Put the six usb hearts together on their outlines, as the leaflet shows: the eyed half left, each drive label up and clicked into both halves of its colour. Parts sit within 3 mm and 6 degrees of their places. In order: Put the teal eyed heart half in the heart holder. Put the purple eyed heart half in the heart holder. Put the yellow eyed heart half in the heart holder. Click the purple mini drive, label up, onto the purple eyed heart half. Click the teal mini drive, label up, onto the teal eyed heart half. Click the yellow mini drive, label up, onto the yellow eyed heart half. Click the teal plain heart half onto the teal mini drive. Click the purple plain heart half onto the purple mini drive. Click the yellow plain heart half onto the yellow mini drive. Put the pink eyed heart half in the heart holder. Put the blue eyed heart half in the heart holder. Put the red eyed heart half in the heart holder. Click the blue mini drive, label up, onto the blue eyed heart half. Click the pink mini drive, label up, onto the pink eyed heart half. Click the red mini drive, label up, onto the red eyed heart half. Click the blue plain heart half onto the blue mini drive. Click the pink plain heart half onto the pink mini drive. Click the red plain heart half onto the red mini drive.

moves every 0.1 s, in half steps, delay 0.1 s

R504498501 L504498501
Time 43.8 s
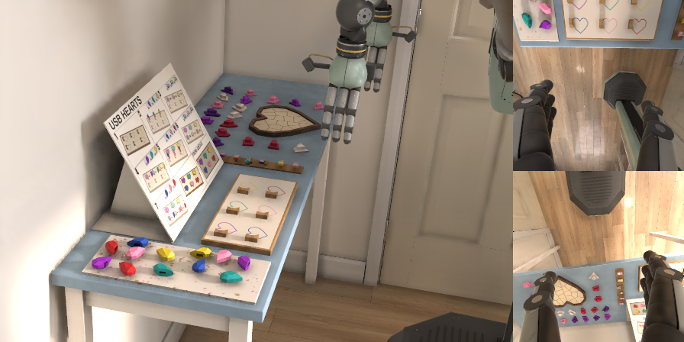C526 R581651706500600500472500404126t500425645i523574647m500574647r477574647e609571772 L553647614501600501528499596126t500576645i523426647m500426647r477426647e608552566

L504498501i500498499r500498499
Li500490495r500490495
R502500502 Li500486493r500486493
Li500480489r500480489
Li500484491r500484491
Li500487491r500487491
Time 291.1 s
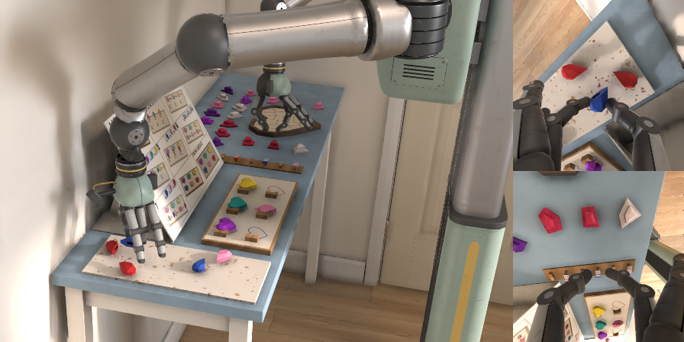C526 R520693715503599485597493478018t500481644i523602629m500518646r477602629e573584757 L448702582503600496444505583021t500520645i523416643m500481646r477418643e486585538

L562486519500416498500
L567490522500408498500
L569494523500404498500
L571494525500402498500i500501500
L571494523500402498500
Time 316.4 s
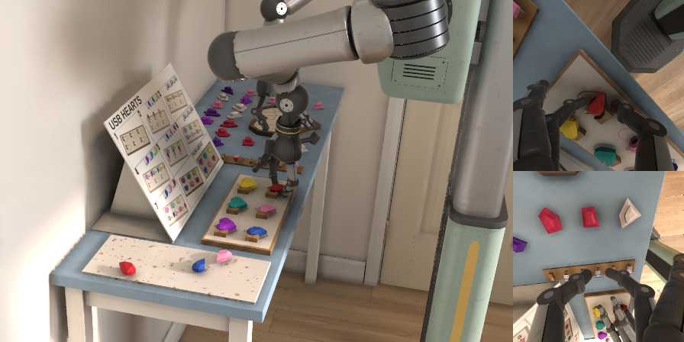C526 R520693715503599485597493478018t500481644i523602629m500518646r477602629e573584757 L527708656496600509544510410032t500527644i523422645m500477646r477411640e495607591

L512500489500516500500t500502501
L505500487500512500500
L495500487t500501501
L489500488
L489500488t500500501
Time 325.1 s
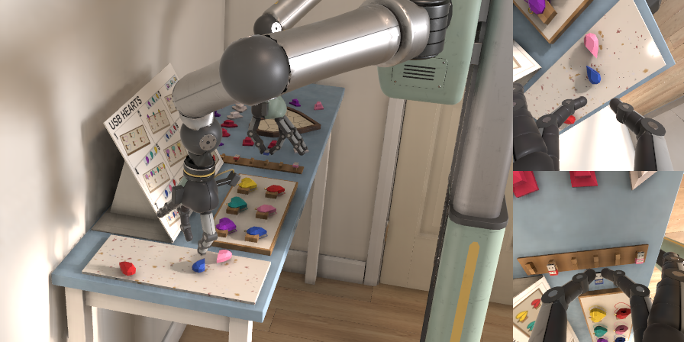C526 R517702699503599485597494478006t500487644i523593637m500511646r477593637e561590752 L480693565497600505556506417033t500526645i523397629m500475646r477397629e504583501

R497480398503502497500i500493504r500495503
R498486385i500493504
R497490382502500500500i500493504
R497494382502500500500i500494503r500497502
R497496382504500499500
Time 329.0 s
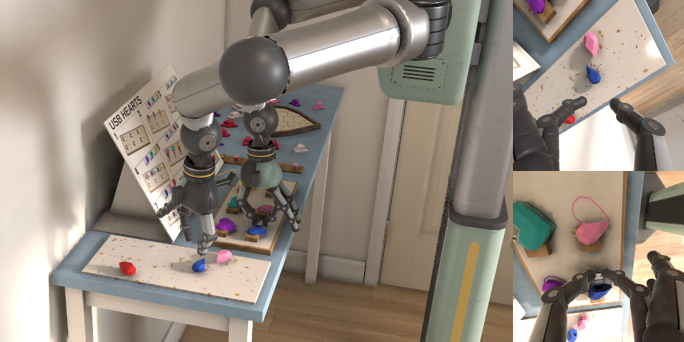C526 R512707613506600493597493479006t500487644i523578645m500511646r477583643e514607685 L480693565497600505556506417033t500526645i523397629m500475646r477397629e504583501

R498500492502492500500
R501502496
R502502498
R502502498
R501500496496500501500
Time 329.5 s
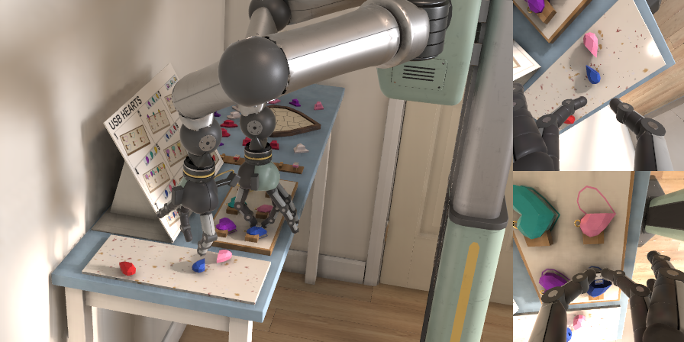C526 R512708611507600495598493484006t500487644i523578645m500511646r477583643e514607682 L480693565497600505556506417033t500526645i523397629m500475646r477397629e504583501

R501498494
R502498498497500503500
hold
hold
hold
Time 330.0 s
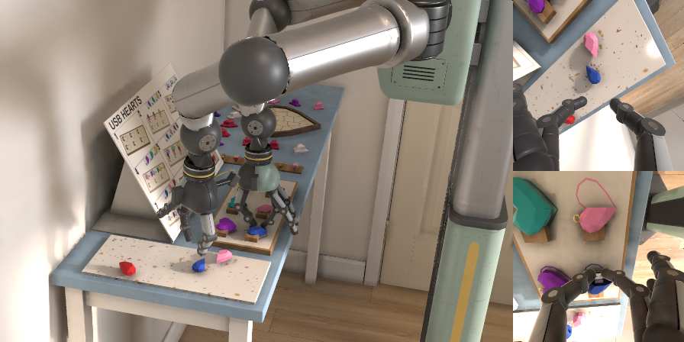C526 R511708610505600493599494484006t500487644i523578645m500511646r477583643e514607682 L480693565497600505556506417033t500526645i523397629m500475646r477397629e504583501

hold
R502500498494504501500t500518491i500503499m500472484r500500499
R501500494488508501500t500527484m500460471
R500500490490506502500t500529482i500501500m500458468r500499500e503502512
R499498488494504501500m500458469r500497501
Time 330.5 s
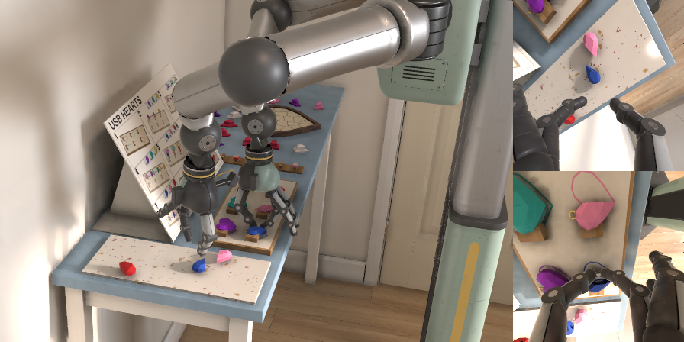C526 R511708609505599487598493481005t500488644i523580644m500510646r477582643e515608685 L480693565497600505556506417033t500526645i523397629m500475646r477397629e504583501

R500498484i500498501r500496502
R499498480i500498501
R499496476t500528484
R498496474
R496496474
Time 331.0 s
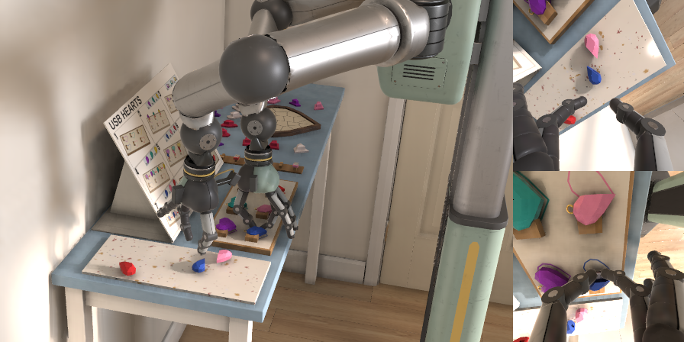C526 R511709608504599487598493480005t500489643i523578645m500511646r477578645e515608684 L480693565497600505556506417033t500526645i523397629m500475646r477397629e504583502

R498496476t500522489m500466479
R500496484t500508497m500487495
R503496493t500499500m500499500
R503496497m500501500
R504496501t500499500
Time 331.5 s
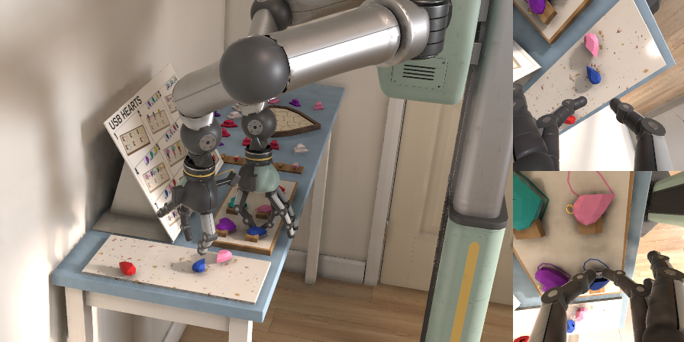C526 R511708608504599486598493480008t500487644i523578645m500512646r477578645e515608684 L480693565497600505556506417033t500526645i523397629m500475646r477397629e504583501

R502498502m500500499
R502498502t500498499m500502499
R505498503t500497499
Rm500502499
R503498503t500498500m500501500
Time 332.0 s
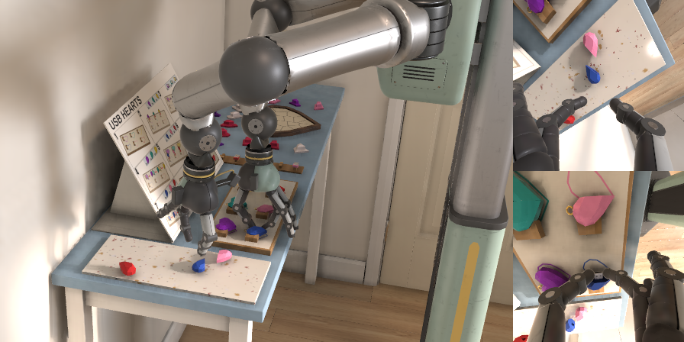C526 R511708608504599486598493480012t500484643i523578645m500515646r477578645e515608686 L480693565497600505556506417033t500526645i523397629m500475646r477397629e504583501

Ri500506497m500502501r500506497
R503496503t500499501i500514492r500515492
R503498503t500498502i500516491m500502501r500517490
Ri500513491r500515490
Rt500498501i500511491r500511491
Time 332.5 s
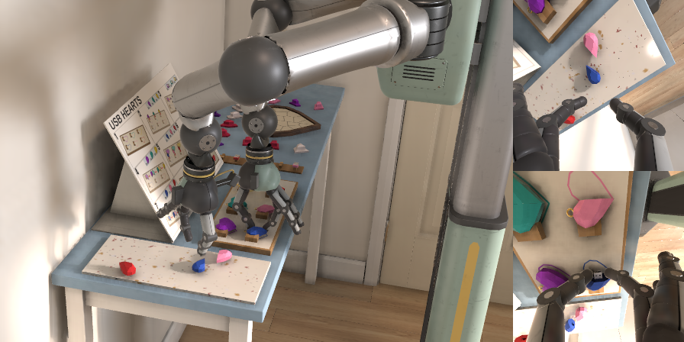C526 R511708608504599486598493480017t500482644i523592638m500517646r477592637e515608686 L480693565497600505556506417033t500526645i523397629m500475646r477397629e504583501

Ri500505496r500508494
Rr500505496
hold
Ri500504497
R502496502i500503497r500502498
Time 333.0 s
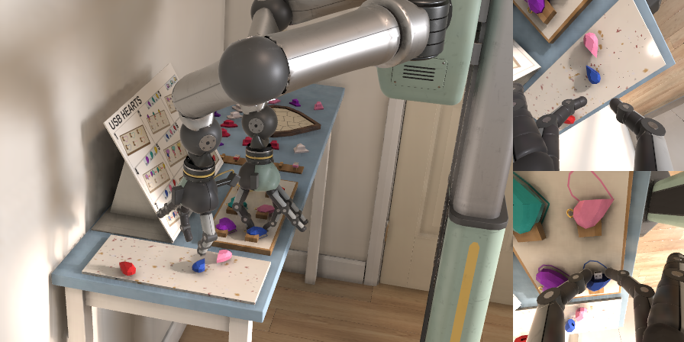C526 R511708609504599486598493480018t500481645i523599633m500517647r477600632e515608686 L480693565497600505556506417033t500526645i523397629m500475646r477397629e504583501

R502490502i500503497
R503482503i500504497
R505474511
R509466522r500504496
R515466546
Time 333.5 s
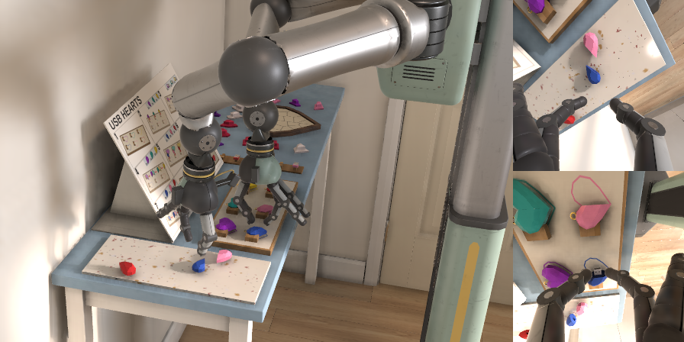C526 R512704610504599486598493480019t500481645i523602630m500517647r477600631e515606688 L480693565497600505556506417033t500526645i523397629m500475646r477397629e504583501

R522468571r500503498
R530476594
R535486607e534476603
R537490615
R537490617500502500500
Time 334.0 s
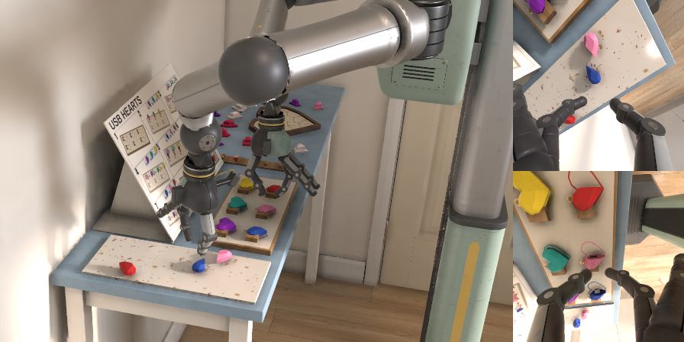C526 R518697633504599485598493480019t500481645i523603629m500517647r477602629e520601709 L480693565497600505556506417033t500526645i523397629m500475646r477397629e504583501

R537494615
R537498615
R537502615500500500500
R537506617e598476588
R535508615e604476579
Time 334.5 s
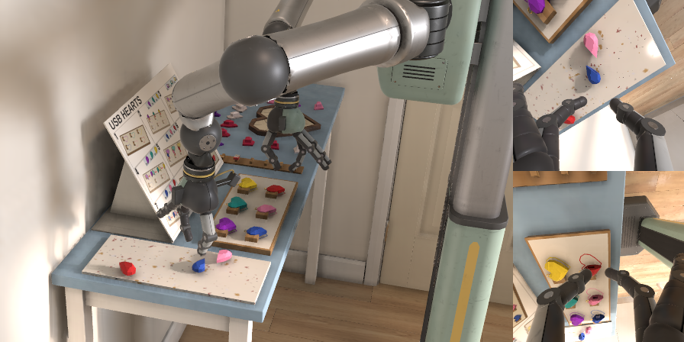C526 R528697665504599485597493479019t500481645i523603629m500517647r477603629e540596738 L480693565497600505556506417033t500526645i523397629m500475646r477397629e504583501

R534508613e610478569
R535512607e602480552
R530516594e589484539
R522518571500502500500e563490523
R515520548
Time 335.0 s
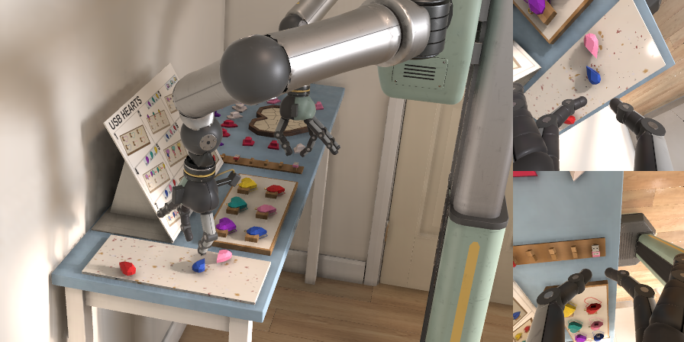C526 R536700694504599485597493479019t500481645i523603629m500517647r477603629e569590755 L480693565497600505556506417033t500526645i523397629m500475646r477397629e504583501

R507518523
R504514507
hold
hold
hold
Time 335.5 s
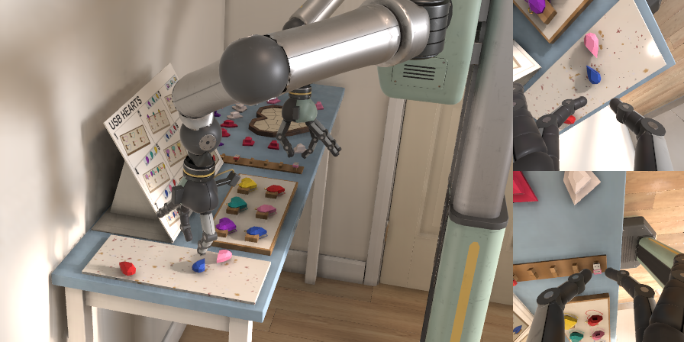C526 R538704698504599485597493478019t500481645i523603629m500517647r477603629e574590757 L480693565497600505556506417033t500526645i523397629m500475646r477397629e504583501

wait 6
R502500498
hold
hold
hold
R502506500
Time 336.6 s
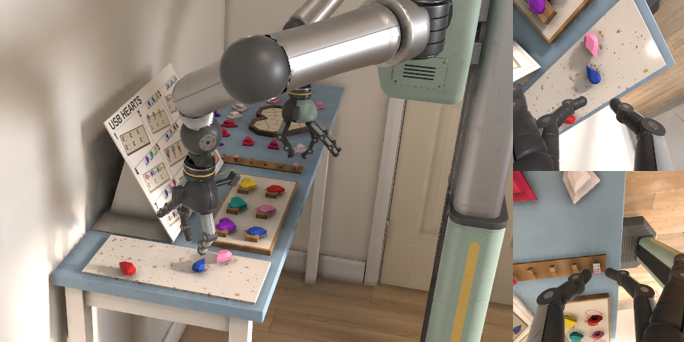C526 R538704698504599485597493478019t500481645i523603629m500517647r477603629e574590757 L480693565497600505556506417033t500526645i523397629m500475646r477397629e504583501

R500516500
R500524500
R500524498
R502518500
R502510500
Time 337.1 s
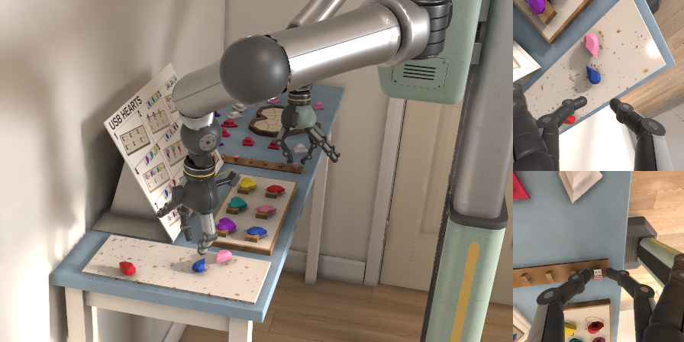C526 R537709698504599485597493478019t500481645i523603629m500517647r477603629e572593756 L480693565497600505556506417033t500526645i523397629m500475646r477397629e504583501

hold
R502500500
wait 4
Rt500499501
hold
hold
R502498502t500503500m500497500
Rt500505500m500495500
hold
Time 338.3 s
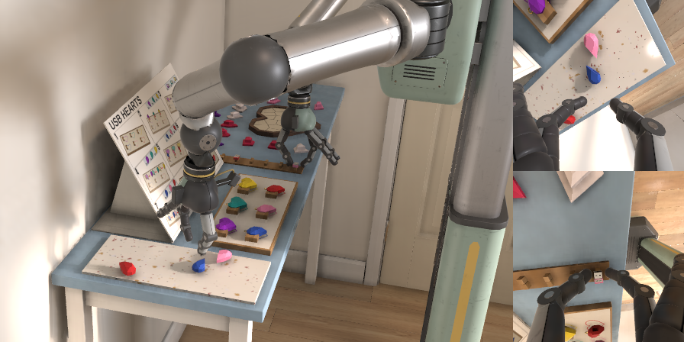C526 R537710698504599485597493478018t500481645i523603629m500517647r477603629e572593756 L480693565497600505556506417033t500526645i523397629m500475646r477397629e504583501

Rt500505500m500495500
Rt500505500m500495500
Rt500501499m500498499
Rt500505498i500498502m500492497r500498502
R502498500t500509496i500494505m500485493r500494505
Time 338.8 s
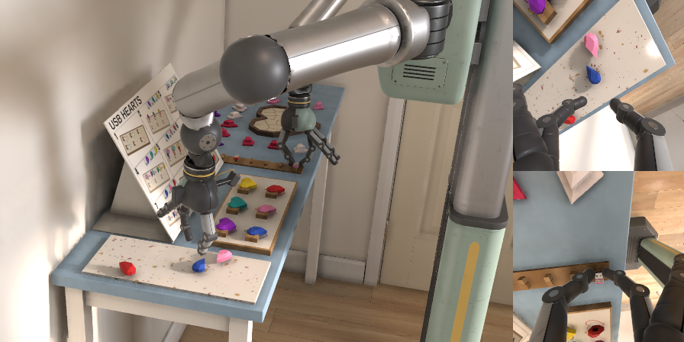C526 R537710698504599485597493478009t500486645i523603629m500513647r477603629e572593756 L480693565497600505556506417033t500526645i523397629m500475646r477397629e504583501

R502490500t500511495m500482492
R502482500i500494505r500494505
R499472496t500512495i500494505r500494505
R497462488i500494505r500494505
R493458469i500493505r500493505
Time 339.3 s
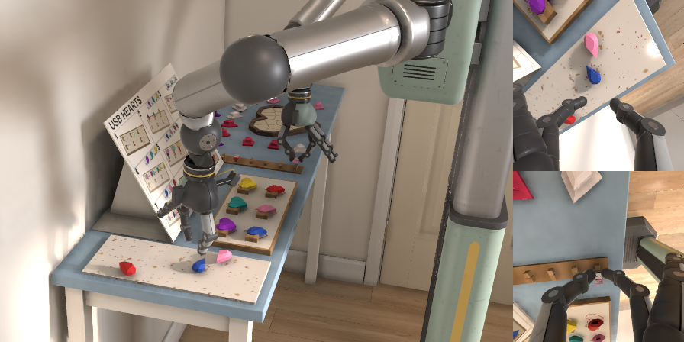C526 R537706698504599485597493478006t500487644i523595635m500511646r477595636e573592756 L480693565497600505556506417033t500526645i523397629m500475646r477397629e504583501

R486462450502500500500m500483492
R475472426504500499500
R468482405504500499500i500496502r500497502e388508452
R465490391503500497500i500496502r500496502
R464494387506500499500i500496503
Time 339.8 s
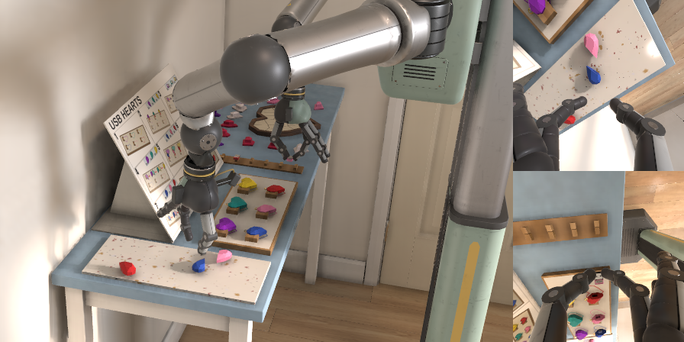C526 R531698679504599487597493478006t500487644i523587641m500511646r477588640e557592750 L480693565497600505556506417033t500526645i523397629m500475646r477397629e504583502

R467502391506500499500i500495503
R467508393i500496502r500497502
R469514402502502500500i500501499r500496502
R476520415i500501499
R483526436502500500500i500499500r500499501
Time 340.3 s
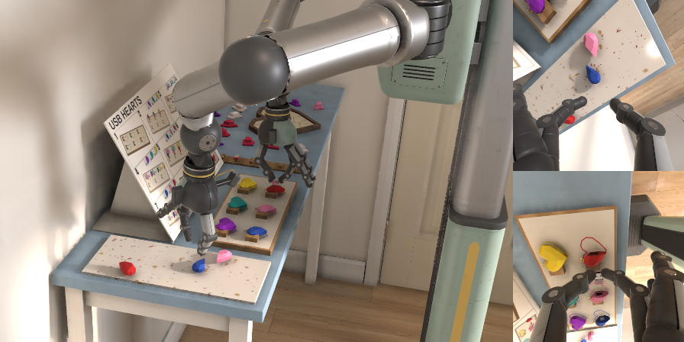C526 R521700650505599491597493477006t500487644i523583643m500511646r477582644e529599726 L480693565497600505556506417033t500526645i523397629m500475646r477397629e504583501

R489528453r500498500e471518447
R493524471i500497501r500499500
R496520482i500496502r500500499
R498512492r500498501
R501506496
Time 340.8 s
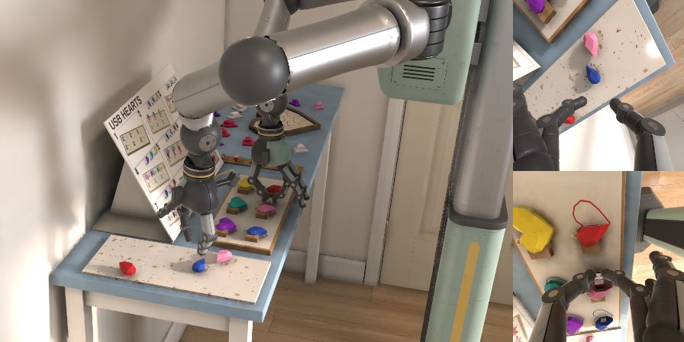C526 R518707640506600492597493477006t500487644i523580644m500511646r477581644e522604712 L480693565497600505556506417033t500526645i523397629m500475646r477397629e504583501

hold
hold
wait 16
R502498500
R501496496502500500500
R498496492
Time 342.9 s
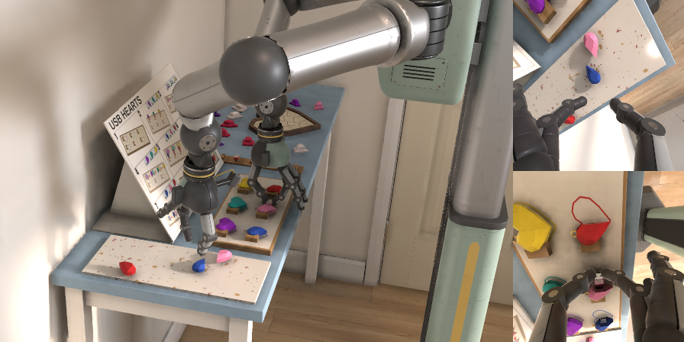C526 R518708639505600492597493477006t500487644i523578645m500511646r477578645e522605712 L480693565497600505556506417033t500526645i523397629m500475646r477397629e504583501

R498496490502498500500
R500498492502498500500
R501502496
R502504498
R501502496
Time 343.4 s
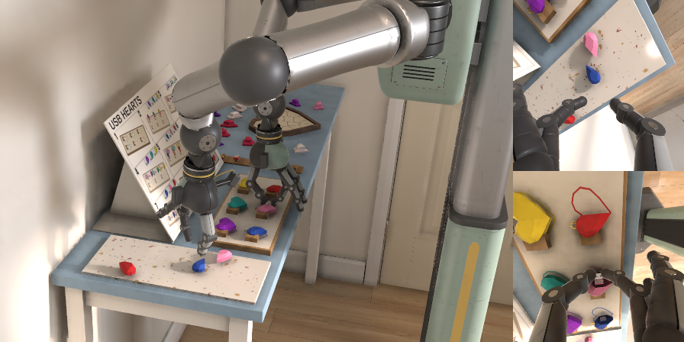C526 R518708637506600494597493478006t500487644i523578645m500511646r477578645e521605708 L480693565497600505556506417033t500526645i523397629m500475646r477397629e504583501

R501500496496500501500
R501498496494500501500
R502498498
hold
hold
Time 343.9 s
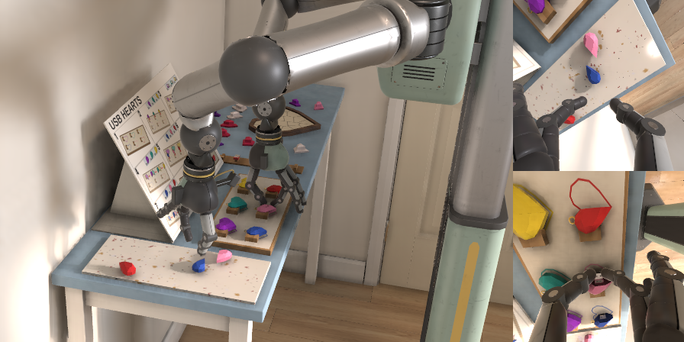C526 R517708636506599491597492478006t500487644i523578645m500511646r477578645e521606709 L480693565497600505556506417033t500526645i523397629m500475646r477397629e504583501

hold
hold
R502500498494498501500t500518491i500502499m500471484r500503498
R501500494489498505500t500528484i500503498m500459471
R500500492491500504500t500530482i500501499m500457468r500501499
R499500488494500501500
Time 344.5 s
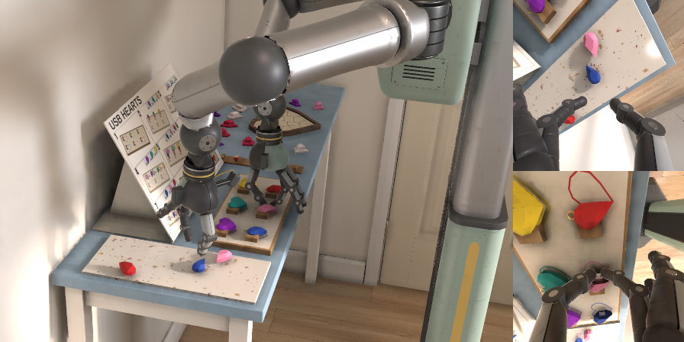C526 R517708634504599486597493479005t500488644i523580644m500510646r477580644e522606711 L480693565497600505556506417033t500526645i523397629m500475646r477397629e504583501

R498500484i500499501r500498501
R497498480i500499501m500457468
R497498476m500457467
R496498474
R496496474496500501500
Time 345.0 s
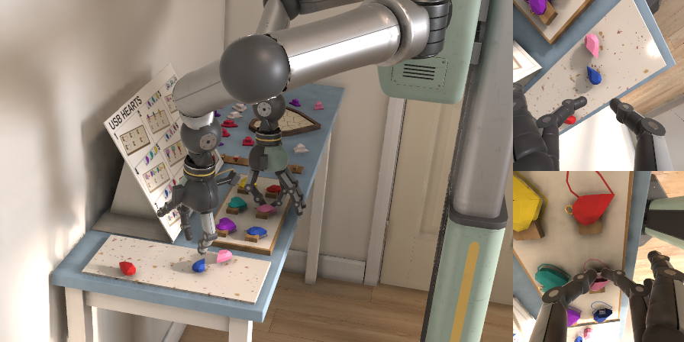C526 R517709633504599486597493479004t500489643i523579645m500511646r477578645e522607710 L480693566497600505556506417033t500526645i523397629m500475646r477397629e504583502

R497496476t500522488m500465478
R498496484t500508497m500487495
R502496491t500499500m500500501
R503498497m500500499
R502498502t500499500m500500499
